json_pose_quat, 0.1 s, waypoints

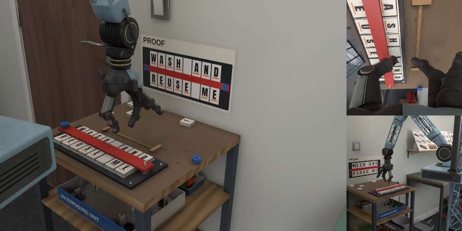R 611 10 85, 1 0 -100, 93 -37 1, 36, tips 0 -31 176, 30 125 157, 0 29 178, -30 125 157. Base. Camera -215 -483 524, 85 34 -40, 38 -92 2
{"arm": {"position": [0.611, 0.010, 0.085], "rotation": [0.003, 0.828, 0.561, 0.001], "gripper": 0.036, "thumb": [0.000, -0.031, 0.176], "index": [0.030, 0.125, 0.157], "middle": [0.000, 0.029, 0.178], "ring": [-0.030, 0.125, 0.157]}, "base": [0.000, 0.000, 0.000]}

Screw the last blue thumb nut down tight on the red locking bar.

{"arm": {"position": [0.613, -0.022, 0.085], "rotation": [0.003, 0.697, 0.717, -0.003], "thumb": [0.000, -0.030, 0.176], "index": [0.030, 0.124, 0.157], "middle": [0.000, 0.028, 0.178]}, "base": [0.000, 0.000, 0.001]}
